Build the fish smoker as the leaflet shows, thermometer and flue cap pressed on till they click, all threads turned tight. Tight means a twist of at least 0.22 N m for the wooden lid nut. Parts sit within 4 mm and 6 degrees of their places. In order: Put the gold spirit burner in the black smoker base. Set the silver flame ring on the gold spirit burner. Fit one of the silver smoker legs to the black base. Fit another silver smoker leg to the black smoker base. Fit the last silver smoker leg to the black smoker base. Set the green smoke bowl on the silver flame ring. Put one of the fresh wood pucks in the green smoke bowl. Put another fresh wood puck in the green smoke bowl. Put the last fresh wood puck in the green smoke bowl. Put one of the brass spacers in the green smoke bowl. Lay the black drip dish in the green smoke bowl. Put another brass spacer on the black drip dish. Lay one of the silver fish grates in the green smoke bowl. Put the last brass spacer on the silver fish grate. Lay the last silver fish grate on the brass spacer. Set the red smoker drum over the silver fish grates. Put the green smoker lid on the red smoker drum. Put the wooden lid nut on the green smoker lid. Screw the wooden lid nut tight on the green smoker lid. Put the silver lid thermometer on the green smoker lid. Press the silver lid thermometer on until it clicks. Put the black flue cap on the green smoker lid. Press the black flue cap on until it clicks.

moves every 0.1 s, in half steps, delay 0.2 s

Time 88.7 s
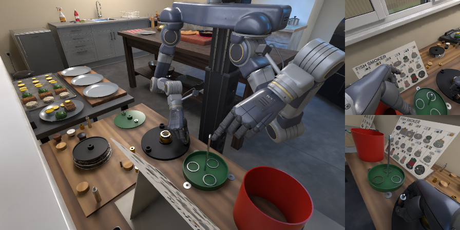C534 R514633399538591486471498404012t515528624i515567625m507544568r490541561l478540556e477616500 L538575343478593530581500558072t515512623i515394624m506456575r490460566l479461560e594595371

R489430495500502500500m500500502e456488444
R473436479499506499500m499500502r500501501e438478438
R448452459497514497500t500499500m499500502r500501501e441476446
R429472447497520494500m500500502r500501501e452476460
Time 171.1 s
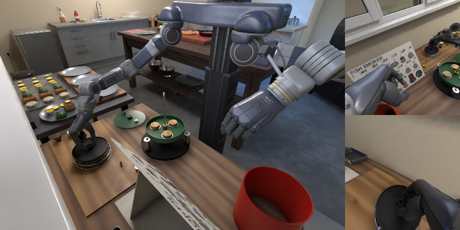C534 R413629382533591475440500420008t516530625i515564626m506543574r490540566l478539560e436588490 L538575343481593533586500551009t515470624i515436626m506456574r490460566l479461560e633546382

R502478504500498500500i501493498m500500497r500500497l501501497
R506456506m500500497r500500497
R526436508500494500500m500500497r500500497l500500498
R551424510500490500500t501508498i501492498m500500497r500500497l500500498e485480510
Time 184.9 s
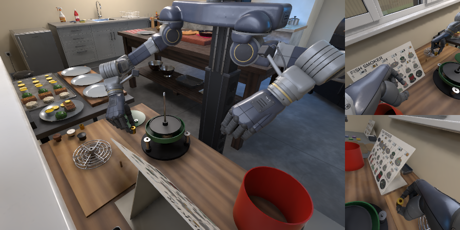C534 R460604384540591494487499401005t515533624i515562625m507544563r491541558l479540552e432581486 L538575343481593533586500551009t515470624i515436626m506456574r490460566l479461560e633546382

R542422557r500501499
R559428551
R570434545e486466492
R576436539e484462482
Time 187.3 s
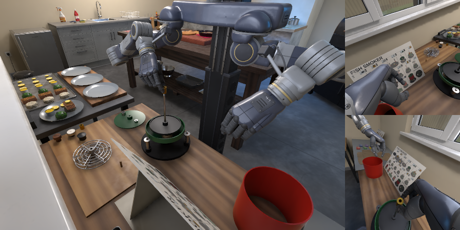C534 R489576406540591494487498401005t515533624i515562625m507545563r490543556l478542552e425567487 L538575343481593533586500551009t515470624i515436626m506456574r490460566l479461560e633546382

R500510503
R500508503
R500508503
R500508503
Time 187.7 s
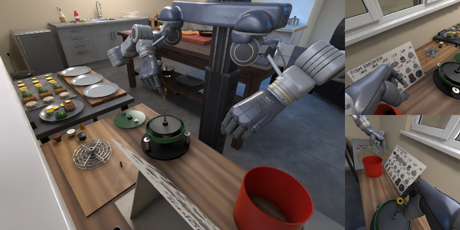C534 R489578406540591494488499401005t515533624i515562625m507545563r490543556l478542552e426569488 L538575343481593533586500551009t515470624i515436626m506456574r490460566l479461560e633546382

hold
hold
R500518503
R500540503e509522520
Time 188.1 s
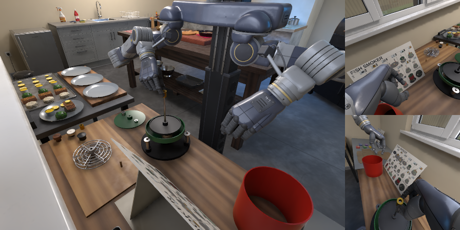C534 R489579406540591494487498401005t515533624i515562625m507545563r490543556l478542552e427571489 L538575343481593533586500551009t515470624i515436626m506456574r490460566l479461560e633546382

R499556504500498500500e513532527
R499568504e519542532
R500572503e523544533
R500570503t501508498i501491498e525540532
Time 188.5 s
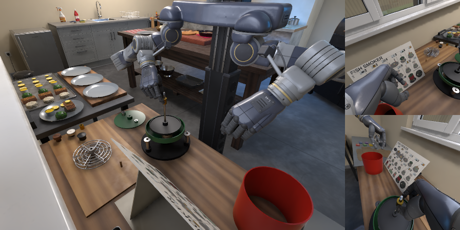C534 R489589406540591494488499401005t515533624i515562625m507545563r490543556l478542552e428575492 L538576343481593533586500551009t515470624i515436626m506456574r490460566l479461560e633546382

R500566503t502510497i502490497e523534528
R500558503t501508498i501491497l501500499
R500538503t501510498i501490497
R500522503t501508498i501492498m500500499
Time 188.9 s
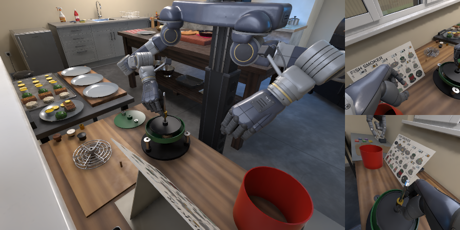C534 R489605406541591494488499401005t516533624i516562625m507545563r490543556l478542552e434584499 L538575343481593533586500551009t515470624i515436626m506456574r490460566l479461560e633546382

R500512503i501493498
R500506503
R500502503t500507498m500500501l500500501
hold
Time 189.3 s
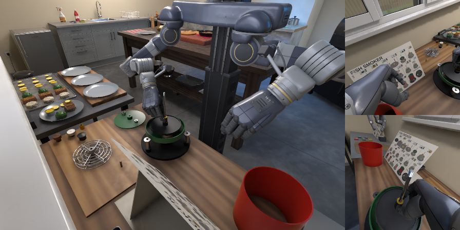C534 R489610406540591494488499401005t516533624i515562625m507545562r490543556l478542551e436587502 L538575343481593533586500551009t515470624i515436626m506456574r490460566l479461560e633546382

hold
Rt500504499i500496499
Rt501500500i500500501m500500499
Rt500498500i500502500
Rt500497500i500502500l500500499
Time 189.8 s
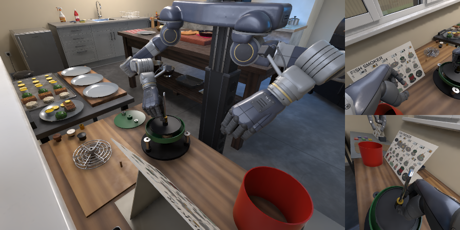C534 R489610406540591494488499401006t516533624i515562625m507545563r490543556l478542551e436588502 L538575343481593533586500551009t515470624i515436626m506456574r490460566l479461560e633546382

R500500503t500497500i500503499
Rt500497500i500502500m500500502r500499501l500499501
Rm500500504r500500503l500500503
Rt499499500m500498507r500499504l501499503
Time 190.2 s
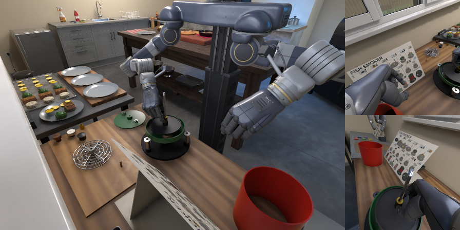C534 R489610406540591494488499401010t516530624i515565626m507545562r490543556l478542551e437588502 L538575343481593533586500551009t515470624i515436626m506456574r490460566l479461560e633546382

Rt499497500i500503500m500499508l501498505
R501494501r500497504l501498505
R492476503t500495500i500504500m499501504r500498504l500500503
R475448503r500498503l500500502
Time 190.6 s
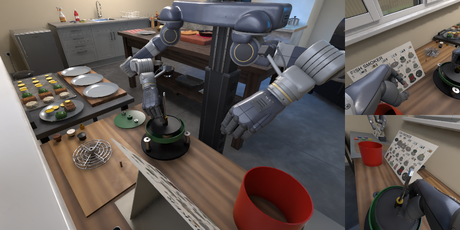C534 R489610406540591494488499401012t515527624i515567626m507543570r490542560l478540555e437588502 L538575343481593533586500551009t515470624i515436626m506456574r490460566l479461560e633546382

R452438504500502500500m500500502r500500502l500500502
R428450503500506500500r500500502
R408474498500512500500t500499500e487474529
R401504494500516500500r500501501e498488531
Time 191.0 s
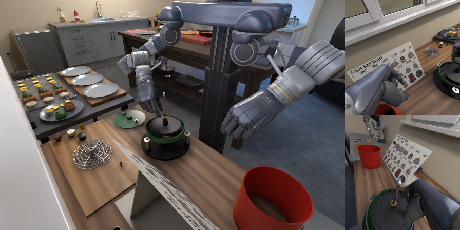C534 R483601406540591494488499401019t515523624i515571626m506544574r490539564l478539559e433583502 L538575343481593533586500551009t515470624i515436626m506456574r490460566l479461560e633546382

R398522491500518500500t500499500i500501500e506502528
R396528490500520500500e508504521
R396528490500520500500t500499500
R399528490500520500500
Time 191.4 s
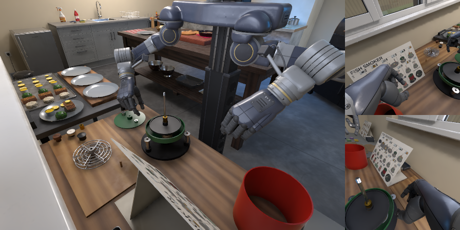C534 R462600404539591489477499403020t515522624i515571626m507543574r490540566l478539560e432580508 L538575343481593533586500551009t515470624i515436626m506456574r490460566l479461560e633546382

R399530487501520501500t500499500i500501500
R402534484501520501500e497498489
R407540475499520501500t500499500e495500482
R413546470499520501500t500499500e496504469
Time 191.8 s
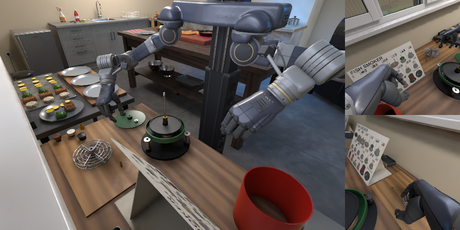C534 R439607401538591484462500407021t515521624i515572626m507543574r490540566l478539560e433581510 L538575343481593533586500551009t515470624i515436626m506456574r490460566l479461560e633546382

R423554462501520501500t500499500i499501500e498506459
R431560454501520501500t500499500e499506449
R442556456499518501500t500499500i500501500e500506450
R458544466499514501500
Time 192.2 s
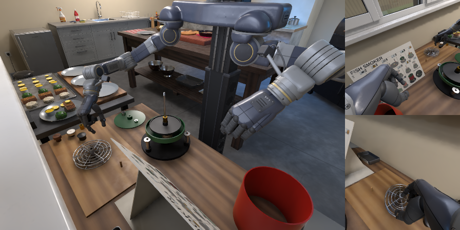C534 R418618394535591479449500414023t515520624i515573626m507543574r490540566l478539560e432581503 L538575343481593532586500551009t515470624i515436626m506456574r490460566l479461560e633546382

R475526479499508501500
R491508492499504501500
R500500500
hold
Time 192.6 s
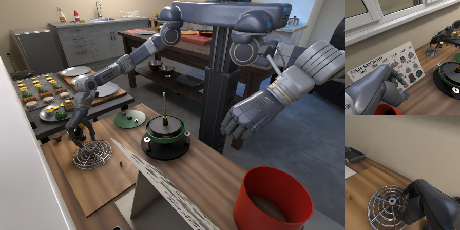C534 R408628386533591476440500420024t515520624i515574626m507543574r490540566l478539560e432582495 L538575343481593533586500551009t515470624i515436626m506456574r490460566l479461560e633546382

hold
R517508491
R531520479t500501500i500498500
R528524482t500505499i500494499m500500499l501500499
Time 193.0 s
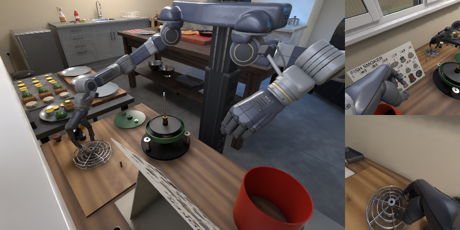C534 R408628386532591475440500420024t515520624i515574626m507543574r490540566l478539560e432582494 L538575343481593533586500551009t515470624i515436626m506456574r490460566l479461560e633546382

R515522493t500503500i499496500m499500500l501500500
R508516497t500504500i500495500
R503510500i500495500m500500501
R501504501t500503501i500494500
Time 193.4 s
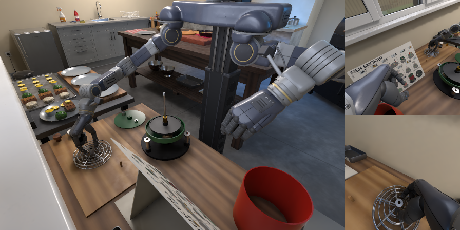C534 R413633382532591475440500420018t515523624i515570625m506543574r490540566l479539559e434585492 L538576343481593533586500551009t515470624i515436626m506456574r490460566l479461560e633546382

Rt500504500i500494500
Rt500505500i500494500
Rt500505500i501494500
Rt500502499i500496499
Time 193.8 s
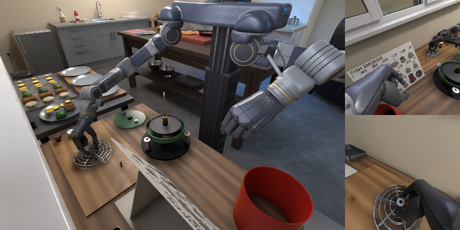C534 R413634382532591475440500420012t515526625i515564626m506543574r490540566l479539560e435586491 L538575343481593533586500551009t515470624i515436626m506456574r490460566l479461560e633546382

Rt501509498i502490497m500500498r500500499l500500499
Rt501516495i502485494m500500497r500500497l500500497
Rt502518495i503484494m500500497
R500494503t502519494i503483494m500500497r500500497l501500497
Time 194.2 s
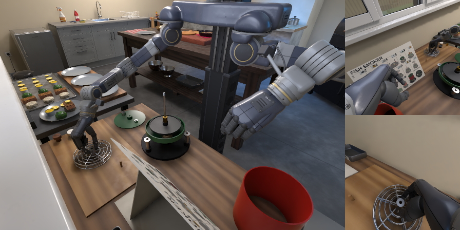C534 R413634382532591475440500420009t515528624i515561626m506543574r490540566l479539559e435585491 L538575343481593533586500551009t515470624i515436626m506456574r490460566l479461560e633546382

R500476503m500500497r500500497
R501454501m500500497l501500498e484478502
R506436503501498499500m500500497r500500497l500500498
R513420507501496499500
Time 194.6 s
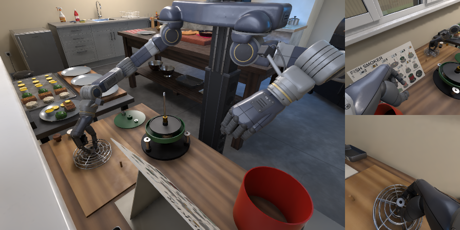C534 R413632382532591475440500420008t515529624i516561626m506544570r491540562l479539556e434585492 L538575343481593533586500551009t515470624i515436626m506456574r490460566l479461560e633546382

R533412512500492500500t502517495i503482493m500500497r499500497l500500498
R551410519500486500500e482468516
R560410521500484500500m500500497r500501498l500501498e482466516
R561410520500484500500e483466509
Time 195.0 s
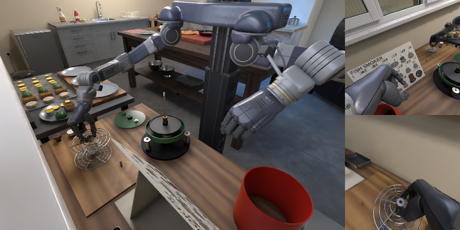C534 R417616383533591477442500418008t515529624i516561626m507544567r490540559l479539553e430579493 L538575343481593533586500551009t515470624i515436626m506456574r490460566l479461560e633546382

R558410520499484499500e485466505
R558412520500484497500m500501498r499501499l500501499e484464499
R561410520501484499500e484460493
R564410520500484500500e486458489
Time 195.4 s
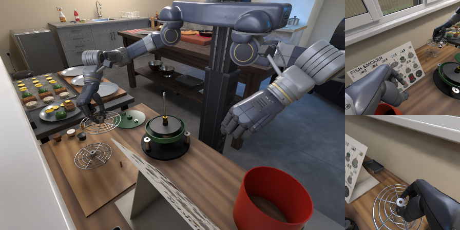C534 R430596387535592481452500412008t515529624i517561626m507544564r490541557l479540552e427571496 L538575343481593533586500551009t515470624i515436626m506456574r490460566l479461560e633546382

R567416522500484500500t503518495r500502499l500501500e487458490
R573426525501484499500e490464488
R583442526500484497500e494476486
R593462530499482499500e497484489
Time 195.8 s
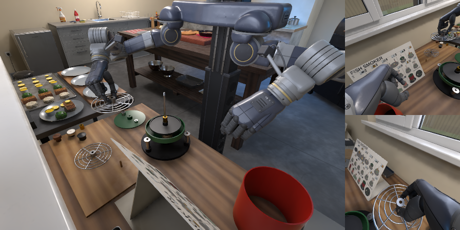C534 R445577392537592485463500407008t515529624i517560626m507545562r490542556l478542551e423562495 L538575343481593533586500551009t515470624i515436626m506456574r490460566l479461560e633546382

R598484533500482500500e497490492
R601500533500484500500
R603510534500484500500
R598514533501486499500
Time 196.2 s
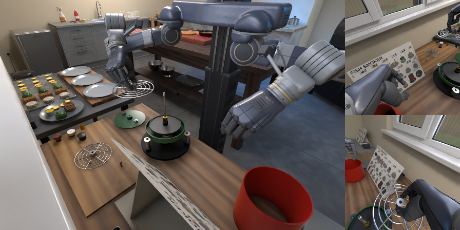C534 R465568398539592490475500403008t515529624i517560626m507545562r490543555l478542551e422558493 L538575343481593533586500551009t515470624i515436626m506456574r490460566l479461560e633546382

R578512528500488497500e502500480
R556508520499492499500
R527502512500496500500
R509498505
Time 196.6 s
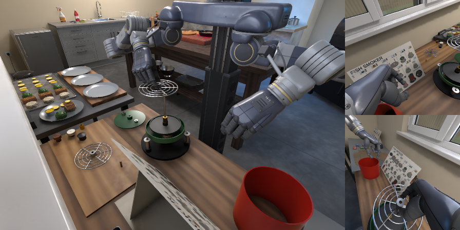C534 R486571404540591495486500401008t515529624i517560626m507545562r490543555l478542551e423558488 L538576343481593533586500551009t515470624i515436626m506456574r490460566l479461560e633546382

hold
Rt504518495i502483494
R500500503
R500504503
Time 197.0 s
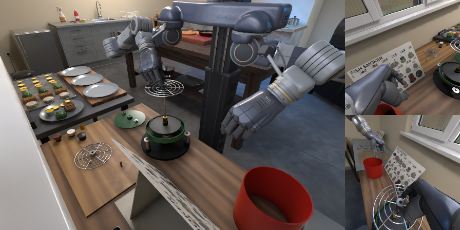C534 R490571405540591495488500401008t515529624i517560626m507545562r490543555l478542551e423558486 L538575343481593533586500551009t515470624i515436626m506456574r490460566l479461560e633546382

R500508503501500501500
R499510501
R499510501501500501500
R500510503501500501500
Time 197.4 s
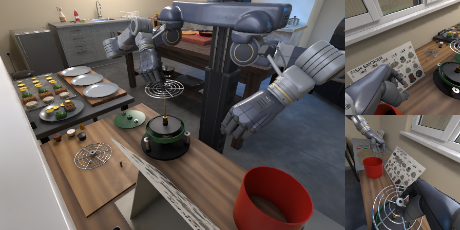C534 R490572405540592496488501401008t517529624i516561626m507545562r490543555l478542551e423558486 L538575343481593533586500551009t515470624i515436626m506456574r490460566l479461560e633546382

R501508501
R501508501
R500508503
R499508504
